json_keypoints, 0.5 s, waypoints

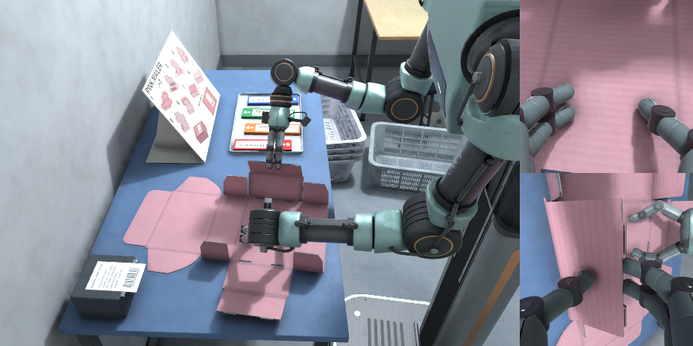R 440 -112 141, 1 56 -83, 1 83 56, 24, tips 0 -20 146, 12 21 147, -12 21 147. L 440 54 22, 9 -58 -81, -100 -5 -8, 61, tips 0 40 146, 12 -39 147, -12 -39 146. Base. Camera 312 783 877, 14 -75 -65, -99 -17 -2
{"right": {"points": [438.7, -179.4, 240.3, 439.6, -130.7, 128.4, 440.0, -93.8, 153.3], "thumb": [0.0, -20.4, 145.6], "index": [11.5, 21.1, 146.7], "middle": [-11.5, 21.3, 146.9]}, "left": {"points": [429.5, 122.6, 120.0, 399.9, 51.6, 19.3, 481.0, 55.4, 25.7], "thumb": [0.0, 40.0, 145.6], "index": [11.5, -38.5, 146.7], "middle": [-11.5, -38.5, 146.4]}, "base": [0.0, 0.0, 0.000]}

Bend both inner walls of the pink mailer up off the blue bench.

{"right": {"points": [408.1, -220.7, 268.1, 418.7, -158.3, 163.7, 416.8, -124.6, 193.3], "thumb": [0.0, -21.0, 145.1], "index": [11.5, 20.4, 146.5], "middle": [-11.5, 20.8, 146.8]}, "left": {"points": [429.6, 122.4, 111.7, 398.9, 52.2, 10.7, 480.5, 55.7, 16.6], "thumb": [0.0, 38.8, 145.7], "index": [11.5, -38.7, 146.6], "middle": [-11.5, -43.2, 147.4]}, "base": [0.0, -0.6, 0.000]}
